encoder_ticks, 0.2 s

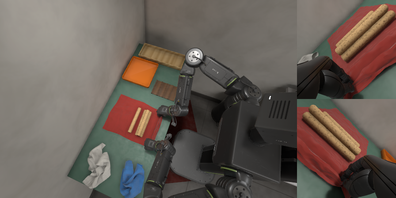R joints 94 28 -128 126 34 -73 117, 411 -87 813, -2 0 -100, 100 0 -2, 0, tips 12 45 99, 20 47 105, 3 49 105, -11 43 102, -23 44 92. L joints 92 40 -126 129 29 -70 110, 416 113 815, -1 0 -100, -100 0 1, 0, tips 14 -34 105, 18 -44 106, 3 -39 104, -11 -38 103, -23 -40 92. Torso joints 678. Base. Camera 383 213 1783, 15 -36 -92, -93 -36 -1
3121,2364,595,3481,2439,1221,3384,0,12,45,99,20,47,105,3,49,105,-11,43,102,-23,44,92,3090,2505,612,3510,2377,1256,3301,0,14,-34,105,18,-44,106,3,-39,104,-11,-38,103,-23,-40,92,678,0,0,2048

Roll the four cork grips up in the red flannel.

3146,2375,608,3478,2494,1249,3345,0,17,66,85,16,28,95,4,38,99,-11,43,102,-23,44,92,3116,2511,623,3504,2440,1279,3260,0,19,-71,81,15,-20,93,4,-32,100,-11,-38,103,-24,-39,92,678,0,0,2048
